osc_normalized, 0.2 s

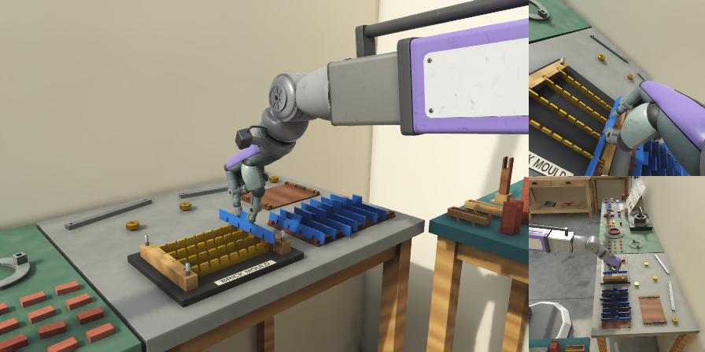R 718 99 68, 0 2 -100, 99 15 0, 4, tips 15 29 122, 16 63 122, 7 33 71, -8 29 64, -17 30 57. Base. Camera 70 438 337, 83 -49 -27, -51 -86 -1

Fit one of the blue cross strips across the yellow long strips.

[0.000, -0.007, 0.000, 0.000, 0.000, 0.000, 1.00, -0.001, -0.029, 0.010, -0.005, 0.028, 0.006, 0.000, 0.000, 0.000, 0.000, 0.000, 0.000, 0.000, 0.000, 0.000, 0.000, 0.000, 0.000]
